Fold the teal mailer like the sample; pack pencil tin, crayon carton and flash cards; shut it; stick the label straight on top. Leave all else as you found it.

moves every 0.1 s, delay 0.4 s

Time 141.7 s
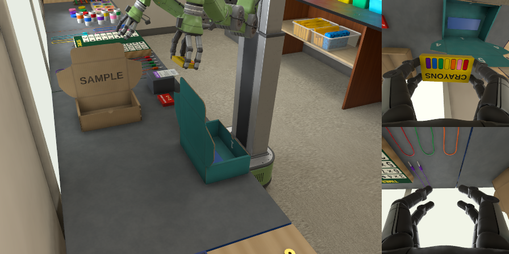C533 R412636679440577477537501407050t518467647i518533647m482533646r482467646e512626718 L498606518482597483542492410095t518558647i518447647m482446647r482557646e539589586

L520563486503501497500
L521564486504501497500
L521563486504501497500
L520563486504501497500
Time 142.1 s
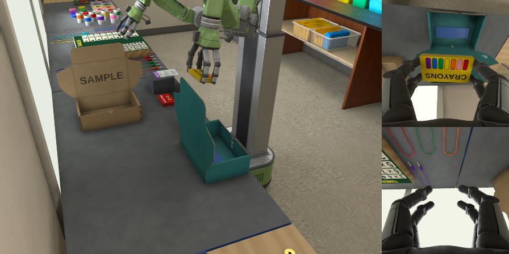C533 R412636679440577477537501407050t518467647i518533647m482533646r482467646e512626718 L511618507485598486540494409095t518558647i518447647m482446647r482557646e545590581

L519560487503501497500
L512538492501500498500
L504514499
hold
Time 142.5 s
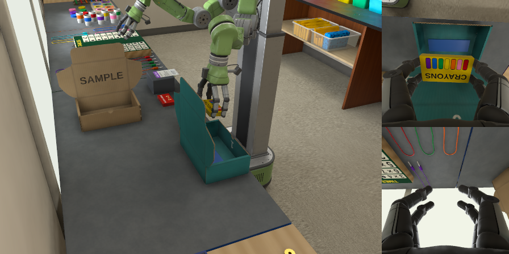C533 R412636679440577477537501407050t518467647i518533647m482533646r482467646e512626718 L520644501489599493538498408095t518558647i518447647m482446647r482557646e547602577

hold
hold
hold
hold
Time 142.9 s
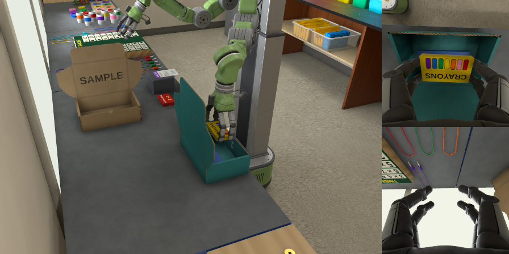C533 R412636678440577477537501407050t518467647i518533647m482533646r482467646e512626718 L526661497492600497538501407095t518558647i518447647m482446647r482557646e549608573

L500499502
hold
hold
hold
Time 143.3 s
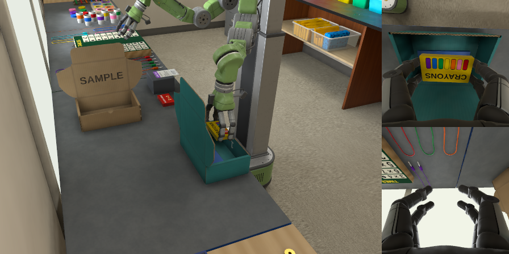C533 R412636679440577477537501407050t518467647i518533647m482533646r482467646e512626718 L525661497492600497538500407095t518558647i518447647m482446647r482557646e549609574

hold
L496515499501500499500
L491531498501500497500
L491537499501500497500
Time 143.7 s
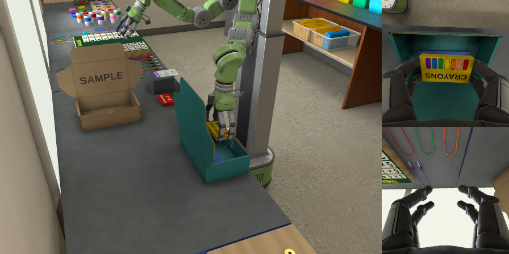C533 R412636679440577477537501407050t518467647i518533647m482533646r482467646e512626718 L525661497492600497538500407095t518558647i518447647m482446647r482557646e549609574

L493534499500500498500
L497528500500500499500
L499523501500500499500
L500517501
